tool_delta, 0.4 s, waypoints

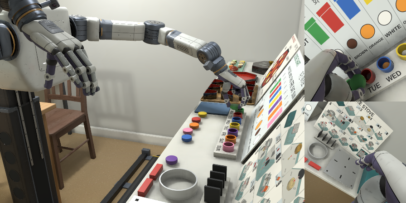R -181 157 576, 0 100 0, 92 0 -38, 96, tips 15 -12 123, 21 106 124, 4 106 125, -13 107 122, -28 104 102. L 299 393 1042, 0 100 0, -92 0 39, 26, tips 15 -28 124, 24 -69 125, 5 -70 125, -10 -43 56, -22 -42 51. Base. Camera 459, -2 33 94, 100 5 0

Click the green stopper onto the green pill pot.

R500500500 L466483499500500500485t504463483i497519494m500519493r500501500l501500500 B500500500
